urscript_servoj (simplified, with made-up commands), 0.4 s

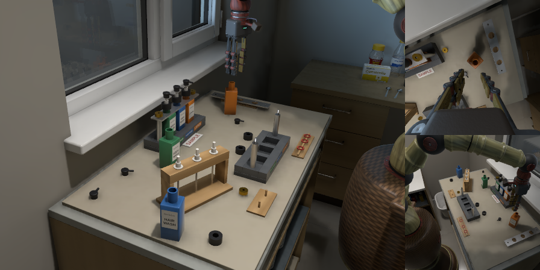R joints -4 28 13 71 0 68 1, 713 51 208, -2 0 -100, 5 -100 0, 44. Torso joints 165. Base. Camera -242 1075 655, 66 -59 -47, -66 -75 3
servoj([-0.0736, 0.4942, 0.2312, 1.2453, -0.0008, 1.1830, 0.0201])
rq_move(170)
set_torso([0.165])
set_base([0.000, 0.000, 0.0000])

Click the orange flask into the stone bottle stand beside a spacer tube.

servoj([-0.0581, 0.5712, 0.2231, 1.1732, 0.0066, 1.1715, 0.0104])
